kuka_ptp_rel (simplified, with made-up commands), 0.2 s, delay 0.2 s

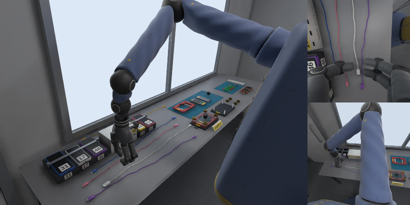R joints 108 -3 -122 110 -53 6 27, 570 175 101, 0 0 -100, -99 13 0, 20, tips 0 -22 159, 15 20 160, -15 20 160. Torso joints 744. Base. Camera 26 584 707, 60 -66 -44, -73 -69 4

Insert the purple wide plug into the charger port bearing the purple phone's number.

SET_base({forward 0.2, left 44.1, turn_left 0.36})
